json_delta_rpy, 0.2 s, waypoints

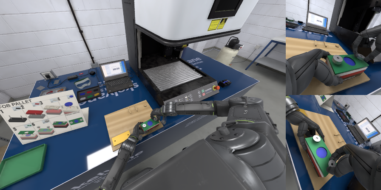R 395 -272 86, -10 -4 -99, 88 45 -11, 19, tips 13 24 104, 20 54 105, 5 56 105, -8 34 50, -18 33 45. L 389 -182 40, 0 -84 -55, -100 0 0, 52, tips 13 -8 104, 20 -73 105, 5 -73 105, -9 -36 47, -19 -35 43. Base. Head -26 47. Camera 125 -38 723, 61 -30 -73, -44 -90 0

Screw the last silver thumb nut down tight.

{"right": {"position": {"x": -2.0, "y": -1.8, "z": -1.8}, "rotation": {"roll": -0.1, "pitch": -0.9, "yaw": -35.5}, "grip": 0.05, "thumb": {"thumb_x": -1.0, "thumb_y": 4.0, "thumb_z": -1.0}, "index": {"index_x": -0.1, "index_y": -1.7, "index_z": -1.1}, "middle": {"middle_x": -0.2, "middle_y": -1.6, "middle_z": -1.2}, "ring": {"ring_x": -1.0, "ring_y": 1.0, "ring_z": -1.0}, "little": {"little_x": 0.0, "little_y": 1.0, "little_z": -1.5}}, "left": {"position": {"x": -0.6, "y": 0.4, "z": 0.7}, "rotation": {"roll": 0.0, "pitch": -0.1, "yaw": -0.3}, "grip": 0.47, "thumb": {"thumb_x": 0.0, "thumb_y": -10.0, "thumb_z": -1.0}, "index": {"index_x": 0.0, "index_y": 7.0, "index_z": 0.0}, "middle": {"middle_x": 1.0, "middle_y": 7.0, "middle_z": -1.0}, "ring": {"ring_x": -0.1, "ring_y": -0.1, "ring_z": -0.1}, "little": {"little_x": 0.3, "little_y": 0.0, "little_z": -0.1}}, "base": {"forward": 0.1, "left": -0.1, "turn_left": 0.0}}
